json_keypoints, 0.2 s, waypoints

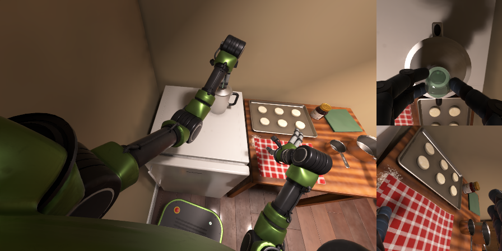R 541 -291 968, 84 -19 -51, 36 -52 78, 126, tips 0 -75 146, 12 74 147, -12 74 147. L 748 46 1052, 1 0 -100, 100 8 1, 26, tips 0 22 145, 12 -22 146, -12 -22 146. Base. Camera 101 22 1577, 52 18 -83, 32 -95 0
{"right": {"points": [440.7, -269.0, 1028.7, 515.4, -253.9, 910.8, 567.6, -329.1, 1024.6], "thumb": [0.0, -74.9, 145.6], "index": [11.5, 73.7, 146.7], "middle": [-11.5, 73.7, 146.7]}, "left": {"points": [747.0, 45.9, 1172.2, 770.7, 47.6, 1052.4, 724.8, 44.0, 1052.1], "thumb": [0.0, 21.5, 145.2], "index": [11.5, -21.7, 146.3], "middle": [-11.5, -21.5, 146.2]}, "base": [0.0, 0.0, 0.000]}

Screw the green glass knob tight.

{"right": {"points": [441.2, -269.9, 1029.7, 514.6, -254.2, 911.0, 568.5, -329.1, 1024.3], "index": [11.5, 73.6, 146.8], "middle": [-11.5, 73.6, 146.8]}, "left": {"points": [746.7, 46.0, 1172.2, 771.1, 48.5, 1052.3, 723.8, 44.5, 1052.1], "thumb": [0.0, 23.1, 145.2], "index": [11.5, -23.3, 146.3], "middle": [-11.5, -23.1, 146.2]}, "base": [0.4, 0.2, 0.000]}
